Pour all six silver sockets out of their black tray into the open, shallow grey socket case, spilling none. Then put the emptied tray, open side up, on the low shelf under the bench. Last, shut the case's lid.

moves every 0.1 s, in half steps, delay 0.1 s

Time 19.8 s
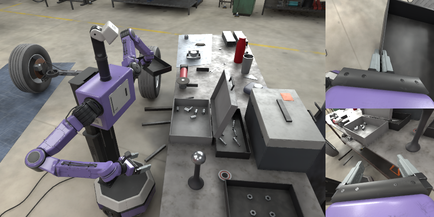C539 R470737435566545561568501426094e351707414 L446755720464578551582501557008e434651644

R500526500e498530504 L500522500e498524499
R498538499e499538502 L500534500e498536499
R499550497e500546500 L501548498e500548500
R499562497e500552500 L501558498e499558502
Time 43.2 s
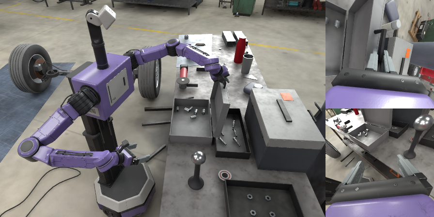C539 R470718435566544561568501426094e351689414 L590686541554576538583445491016e514650588

L354512518503496499500
L354524518503496499500
L354534518503496499500
L359544518504496497500
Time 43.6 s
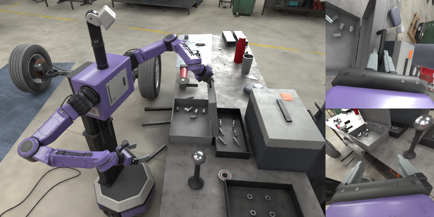C539 R470718435566544561568501426094e351689414 L567686543555574539582444491016e511647600

L361554517
L367564516504496497500
L371572516
L377580517504496497500
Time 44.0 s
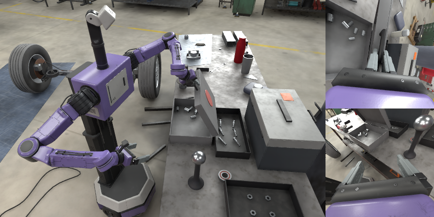C539 R470718435566544561568501426094e351689414 L543695546556572541581442492016e509646607

L383588515
L390596514504498497500
L395604512504498497500
L404612512504498497500
